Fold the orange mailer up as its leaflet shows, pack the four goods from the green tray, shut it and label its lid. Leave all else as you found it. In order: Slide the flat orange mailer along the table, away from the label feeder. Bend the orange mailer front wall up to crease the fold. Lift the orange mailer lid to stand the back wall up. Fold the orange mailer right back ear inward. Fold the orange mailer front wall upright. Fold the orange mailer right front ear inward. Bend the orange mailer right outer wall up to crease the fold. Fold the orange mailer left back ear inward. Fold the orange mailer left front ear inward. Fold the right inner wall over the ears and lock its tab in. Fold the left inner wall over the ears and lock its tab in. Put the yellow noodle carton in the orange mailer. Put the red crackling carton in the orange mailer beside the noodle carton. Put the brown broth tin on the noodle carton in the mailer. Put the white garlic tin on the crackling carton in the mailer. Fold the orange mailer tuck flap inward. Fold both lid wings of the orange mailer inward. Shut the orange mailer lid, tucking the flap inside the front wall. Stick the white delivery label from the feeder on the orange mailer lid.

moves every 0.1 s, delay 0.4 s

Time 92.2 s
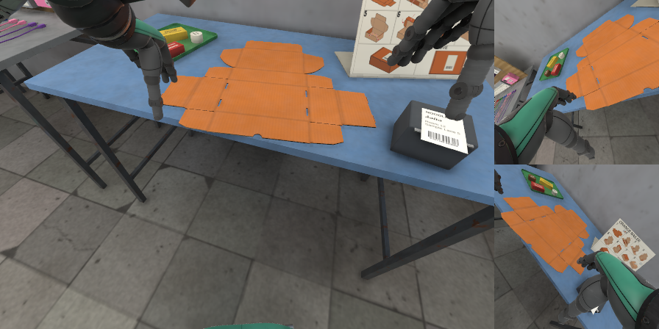C551 R554533309500600499496501600096t515488623i521606624m504606625r487607622l472604602e623524250 L464554335501600500504500400096t515512623i521394624m504394625r488393622l472396602e395539271 E497534

hold
R500497499 L500497499
R500492499e499497501 L500492499e503499499
R500486498501500500500e498492501 L500485499501500500500e506496498
R500480498e498485498 L500479499e507489495
R500476497e498481498 L500476498e507483494
R500471499e497477499 L501471498e508479494
R500470500500500500500e496477500 L500470499e508478495
R500474500e497478499 L500474500e507479494
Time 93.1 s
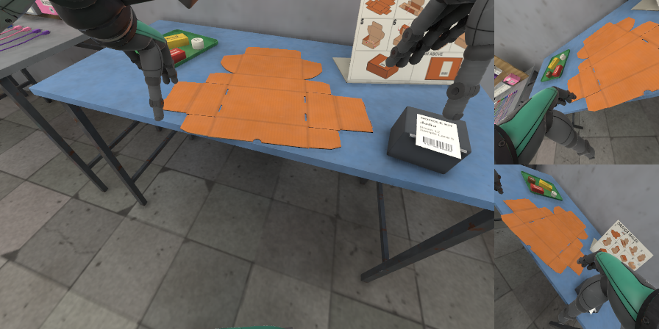C550 R554533310500600500496500600096t515488623i521606624m504606625r487607622l472604602e622526252 L464554337501600501504501400096t515512623i521394624m504394625r488393622l472396602e396542273 E497534

R500476500e497478498 L500476501e506479494
R500477500e497478497 L500477500e505479494
R500478500e498479497 L500478500e504479494
R500478500e498480498 L500479500e504480494
R499479500e498481497 L500479500e504481494
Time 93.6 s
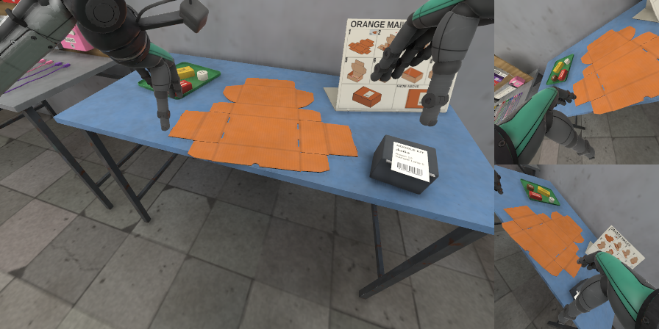C545 R554535318500600500496500600096t515488623i521606624m504606625r487607622l472604602e620531260 L463556345501600501504501400096t515512623i521394624m504394625r488393622l472396602e400548278 E497534

R500479500e498480498 L500479500e505481494
R500479500e498480497 L500478500e505480495
R500478500e497480498 L500478500e505480495
R500479501e497481498 L500479500e505480495
R500478501e497480498 L500479500e505480495
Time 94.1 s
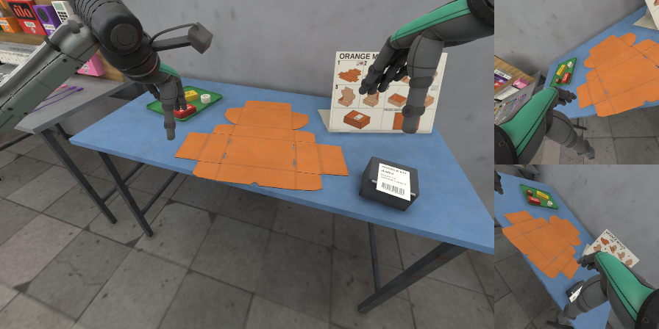C542 R553538324500600500496500600096t515488623i521606624m504606625r487607622l472604602e618535265 L463559350501600501504501400096t515512623i521394624m504394625r488393622l472396602e402552281 E497534

R500479501e497480498 L500479500e505480495
R500477500e497480499 L500478500e506480496
R500477500e496481500 L500478500e507481497
R500480500499500500500e496483500 L500481500e507483497
R499485501e497485499 L500485501e506485496
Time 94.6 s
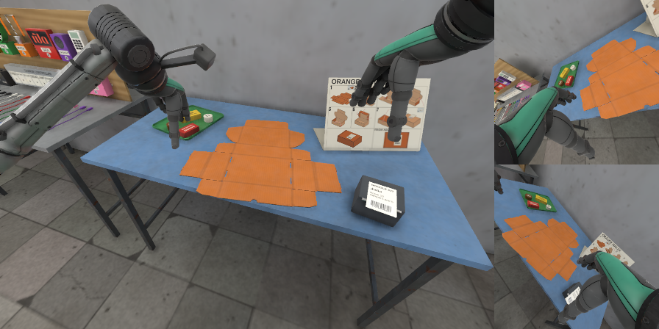C539 R553541330500600500496500600096t515488623i521606624m504606625r487607622l472604602e617538269 L463562356501600501504501400096t515512623i521394624m504394625r488393622l472396602e405554284 E497534

R500490501e498491499 L500490501499500500500e506492497
R500496501e498499501 Le505500499
L500501500
hold
hold
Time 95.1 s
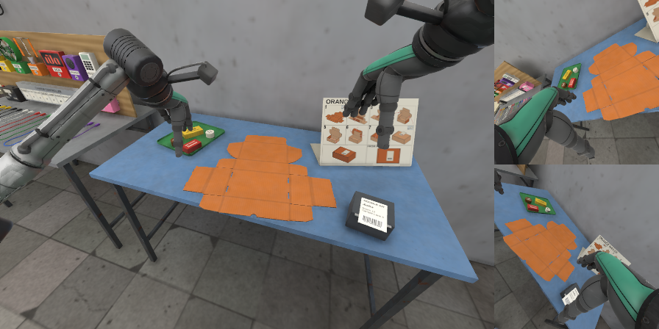C537 R553544334500600499496501600096t515488623i521606624m504606625r487607622l472604602e615542273 L463565360501600501504501400096t515512623i521394624m504394625r488393622l472396602e407559286 E497534

hold
hold
B501501499
B505506496
B511512491
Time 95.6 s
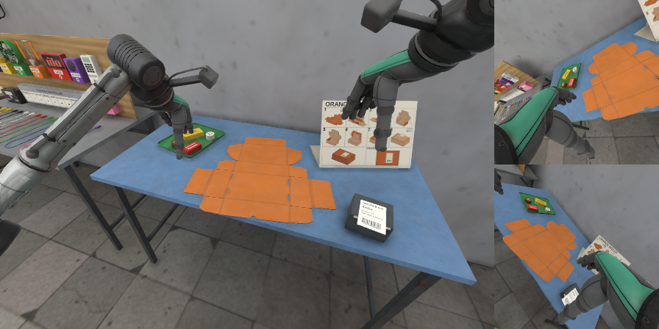C537 R553544334500600499496501600096t515488623i521606624m504606625r487607622l472604602e614543273 L463566360501600500504500400096t515512623i521394624m504394625r488393622l472396602e408560286 E497534

B517519485
B523525481
B528531476
B533535473
R499500501 B537539469
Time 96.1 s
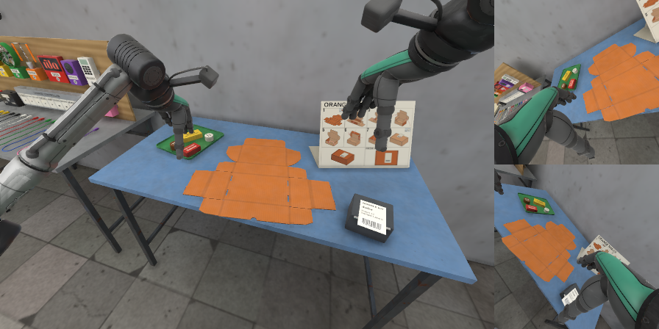C537 R553544334500600500496500600096t515488623i521606624m504606625r487607622l472604602e614543274 L463565361501600500504500400096t515512623i521394624m504394625r488393622l472396602e407560287 E497534

B540542467
B543545465
B544546464
B545547463
B544546463
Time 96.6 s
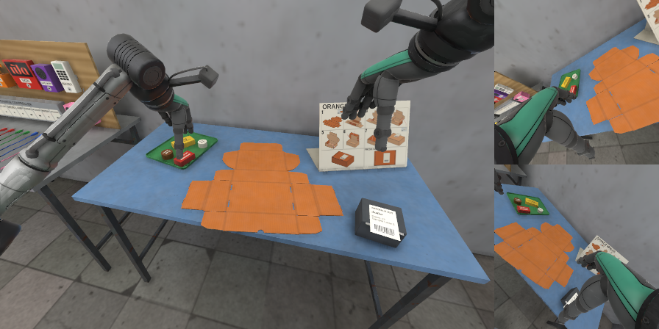C537 R553544334500600499496501600096t515488623i521606624m504606625r487607622l472604602e614543274 L463565360501600500504500400096t515512623i521394624m504394625r488393622l472396602e408560287 E497534

B542544465
B540542467
B537539469
B533536472
B528531476
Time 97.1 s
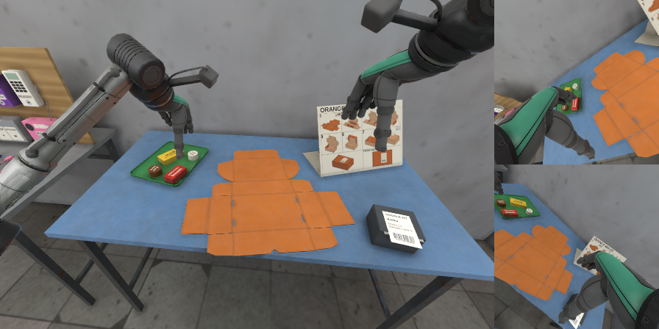C537 R553544334500600499496501600096t515488623i521606624m504606625r487607622l472604602e615543273 L463566360501600500504500400096t515512623i521394624m504394625r488393622l472396602e409560286 E497534

B523525480
B518519485
L503498498 B512513490
hold
hold
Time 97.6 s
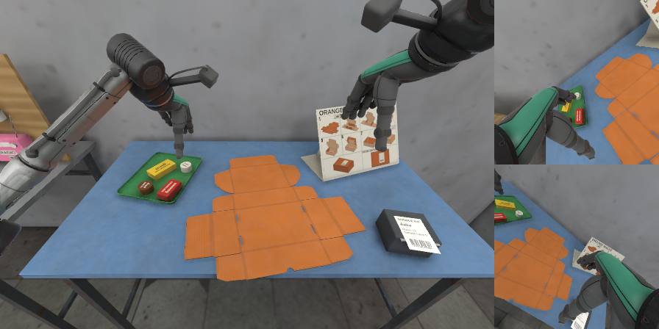C537 R553544334500600499496501600096t515488623i521606624m504606625r487607622l472604602e615543273 L463566360501600500504500400096t515512623i521394624m504394625r488393622l472396602e409560286 E497534

hold
hold
hold
hold
hold
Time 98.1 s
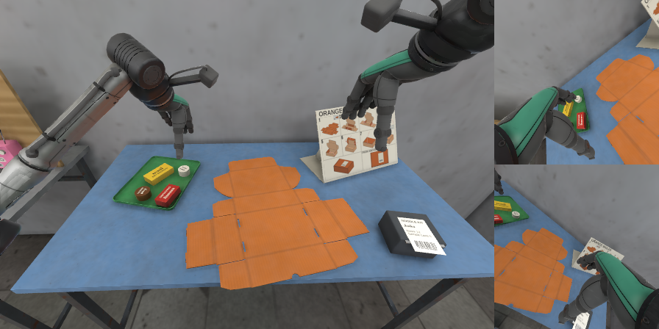C537 R553544334500600499496501600096t515488623i521606624m504606625r487607622l472604602e614543274 L463565360501600500504500400096t515512623i521394624m504394625r488393622l472396602e408560286 E497534

hold
hold
hold
E503513
E507534
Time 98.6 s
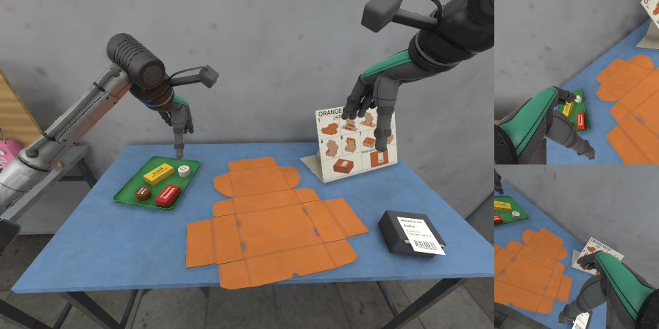C537 R553544334500600499496501600096t515488623i521606624m504606625r487607622l472604602e615543273 L463565360501600500504500400096t515512623i521394624m504394625r488393622l472396602e409560286 E497534

E512554
E512557
hold
hold
hold
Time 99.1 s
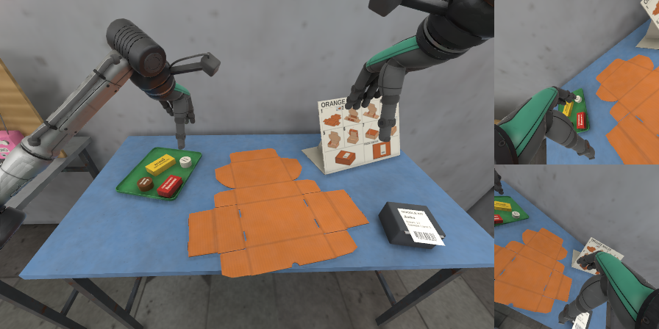C543 R555542334500600499498501600096t515488623i521606624m504606625r487607622l472604602e615541272 L465563362501600500502500400096t515512623i521394624m504394625r488393622l472396602e410558289 E498540

hold
hold
hold
hold
R507517510498497500500t500501500i500499500r500499500l500499501 L500513499499500500500t500499500i500501500r500502500l500501501
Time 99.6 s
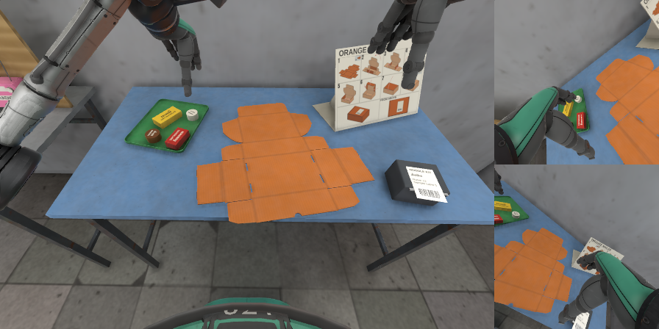C551 R558539334500600499501501600096t515488623i521606624m504606625r487607622l472604602e617538270 L469560364501600500499500400096t515512623i521394624m504394625r488393622l472396602e411555293 E500548

R514535520496495500500t500508502i500496501m500498500r500496500l500498501 L501526498t500492502i500504501m500502500r500504500l500502501
R520550528495493500500t500502501i500499501r500498500l500499501 L501537498498500500500t500498501i500501501r500502500l500501501
R521553531496492500500t500508502i500495501r500496500l500497501 L501538498498501500500t500492502i500505501r500504500l500503501
R521556531496492500500t500512502i500492502m500497500 L501541498497501501500t500488502i500508502m500503500
R522556531496493500500t500503500i500496500m500495500r500496500l500499501 L501542497t500497500i500504500m500505500r500504500l500501501
R522555531497493500500m500495500r500497500l499500500 L501543497498500500500m500505500l499500500
R522556531498493500500t500497499i500506498m500495500r500496500l500499500 L500543497498500500500t500503499i500494498m500505500r500504500l500501500
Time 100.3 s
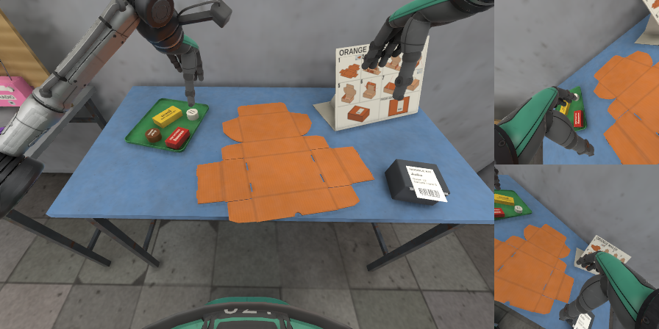C551 R564554342500600494493506600096t515492624i521604625m504605625r488604622l472603603e618543266 L470571364501600498499498400096t515508624i521396625m504395625r488396622l472397603e410561290 E500548

R521556530499494500500i500505498m500496500l500498501 L500544497498500500500i500495498m500504500l500502501
R522557529500495500500t500502500i500505498m500495500r500496500l501500500e492514506 L500543497498500500500t500497500i500498498m500505500r500504500l501500500e498512490
R522556529501495500500t500502500i500506498l500498501e490514509 L501543497498500500500t500497500i500495498m500501500r500502500l500501501e498511491
R522556529501495500500t500508501i500504499m500498500l500498501 L501542496t500485501i500501500m500503500r500502500l500502501
R521557529501495500500t500501500i500507498m500498500r500498500l500501500 L501542496499501500500t500498500i500498499m500503500r500503500l500501501
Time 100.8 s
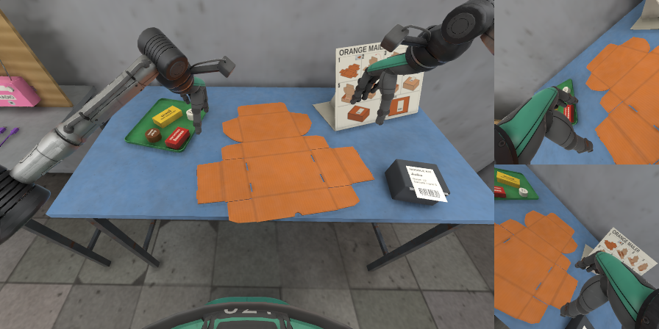C551 R575582357501599487481513597085t515497625i521595627m504599625r488598622l472598605e616551267 L470593362500600494498494400085t515503625i521405627m504402625r488402622l472402605e409569285 E500548

R521556529502495499500t500503499i500501498m500496500r500496500l500499500 L500540497499501500500t500499499i500503499m500505500r500504500l500503501
R519552526503496499500i500496498l500497501 L500537497i500504499l500504502
R516545521503497499500i500494499l500496502 L500532497499500500500i500503499r500502500
R509527513t500508500i501500500m500497500 L500519498499500500500t500496500i500502500m500501500
R503510506t500500501i500498500m500499500 Lt499500500i500503500
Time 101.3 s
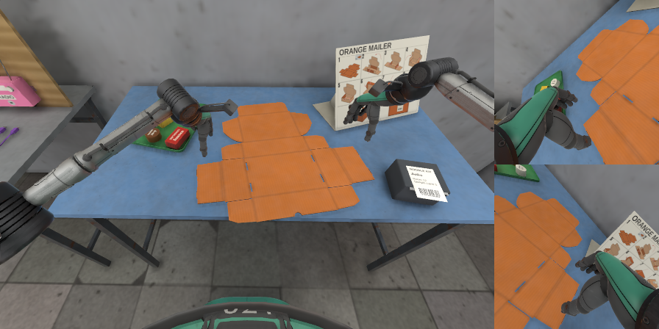C551 R586610371502599487472513595079t515502625i521597627m504594625r488595622l472597606e608560274 L470614361500600491498491400075t515494625i521404626m504407625r488406622l472404606e409575280 E500548

Rt500499500m500501500
Rm500501500 Lt500502500
Ri500499500
hold
R500502500 L500502500
